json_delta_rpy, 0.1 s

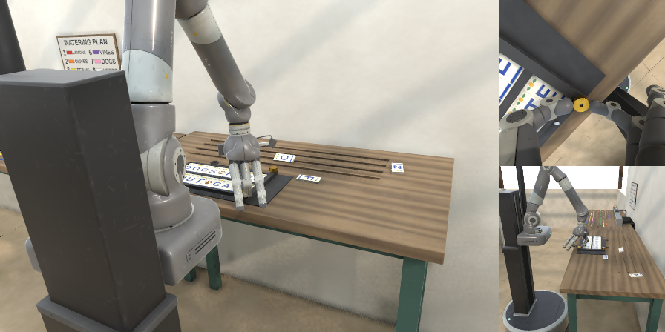R 413 -2 891, -10 -8 -99, -79 -60 12, 26, tips 0 -26 158, 30 115 165, 0 23 160, -30 115 165. Base. Camera -440 -504 1382, 80 46 -38, 47 -88 -6

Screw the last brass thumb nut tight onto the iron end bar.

{"arm": {"position": {"x": 0.4, "y": -0.2, "z": 0.4}, "rotation": {"roll": -0.1, "pitch": 0.0, "yaw": 12.6}, "index": {"index_x": 0.0, "index_y": 1.4, "index_z": -1.3}, "ring": {"ring_x": 0.0, "ring_y": 1.1, "ring_z": -1.1}}}
